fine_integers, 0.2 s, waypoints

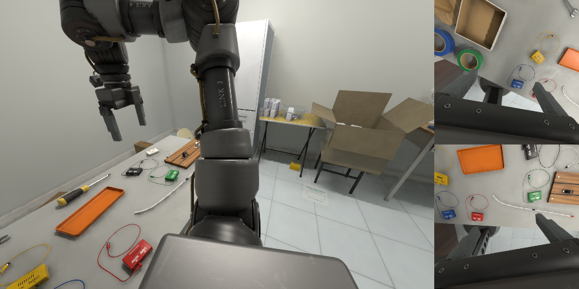R 384 -475 1094, 0 0 -100, 0 -100 0, 110. L 527 -23 1071, 0 0 -100, 0 -100 0, 110. Base. Head -82 28. Camera 63 -91 1266, 12 -87 -47, -99 -14 0
38416,-47508,109354,-31407,4,4,11000,52739,-2252,107132,-31410,-2,9,11000,0,0,0,-14306,4930

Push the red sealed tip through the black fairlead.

38421,-47504,109352,-31409,4,2,11000,52758,-2248,107124,-31412,-2,6,11000,19,0,-2,-14339,4921
